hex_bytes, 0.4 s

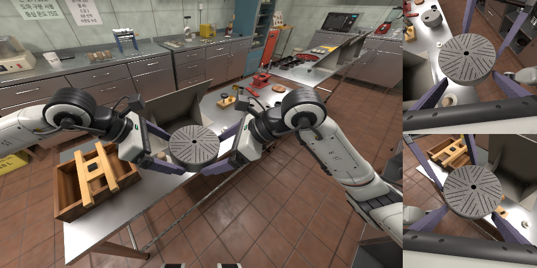R 39 349 260, -55 81 22, 38 1 93, 128. L -85 345 260, 55 80 24, 39 1 -92, 128. Base. Head 0 45. Camera 547, 0 71 71, 100 0 0

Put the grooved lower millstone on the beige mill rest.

800800800800800800060800800800800800800060964827AEC800800
